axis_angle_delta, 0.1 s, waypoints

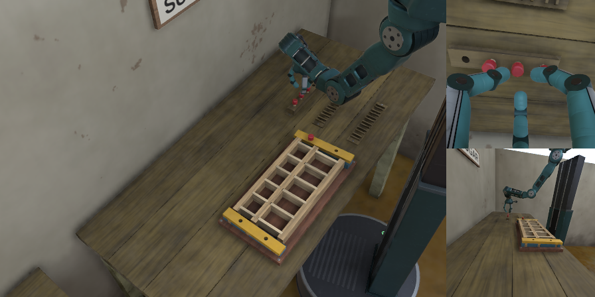R 392 -289 97, 0 0 -100, 64 77 1, 32, tips 0 -25 152, 21 12 152, -21 12 152. Base. Camera 102 968 1260, 30 -57 -77, -92 -39 -7

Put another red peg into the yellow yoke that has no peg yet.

position: 0.2 -0.6 -1.4; rotation: 0.05 0.06 -1.00 1.2; gripper: 3.3; thumb: 0.0 0.1 0.0; index: 0.0 0.0 0.0; middle: 0.0 0.0 0.0
base: 0.0 0.0 0.0
